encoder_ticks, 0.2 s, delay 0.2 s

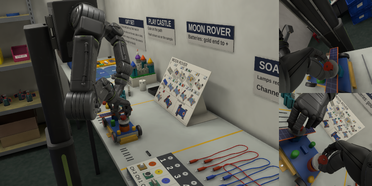R joints -25 35 -57 130 -34 -65 56, 190 -70 919, 0 0 -100, 96 26 0, 28, tips 12 18 104, 20 60 106, 4 59 106, -8 35 47, -18 35 42. L joints 66 31 -126 115 86 -40 -70, 192 65 918, 0 0 -100, 83 55 0, 28, tips 15 -19 105, 21 -59 106, 5 -59 105, -8 -35 47, -18 -34 43. Torso joints 923. Base. Camera -120 -1171 1451, 32 88 -35, 92 -38 -9
1764,2451,1398,3526,1660,1312,2685,28,12,18,104,20,60,106,4,59,106,-8,35,47,-18,35,42,2798,2404,619,3357,3023,1596,1246,28,15,-19,105,21,-59,106,5,-59,105,-8,-35,47,-18,-34,43,923,0,0,2048

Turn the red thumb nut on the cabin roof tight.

1994,2618,1263,3538,1991,1504,2358,36,13,15,104,20,64,106,5,64,106,-8,34,54,-18,33,48,2616,2578,753,3451,2587,1680,1798,35,13,-15,105,20,-63,106,5,-63,105,-8,-33,52,-17,-32,46,923,0,0,2048
